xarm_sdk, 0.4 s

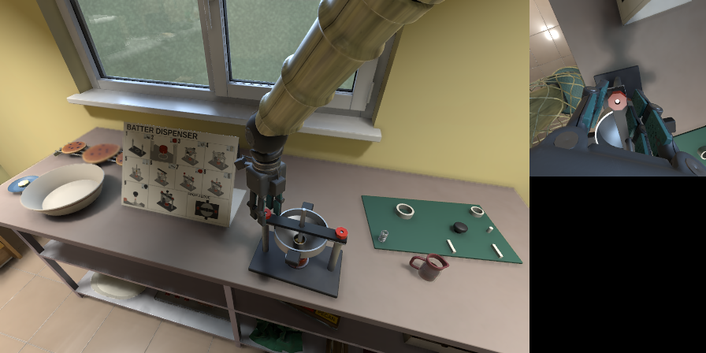R 554 178 186, 0 1 -100, 87 -48 0, 41. Base. Camera 131 29 663, 73 26 -63, 34 -94 0
arm.set_servo_cartesian([554.1, 177.6, 186.0, 180.0, -0.6, 61.0])
arm.set_gripper_position(315)
base.move(0.0, 0.0, 0.0)

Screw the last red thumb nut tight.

arm.set_servo_cartesian([554.0, 177.8, 185.9, 180.0, -0.2, 77.8])
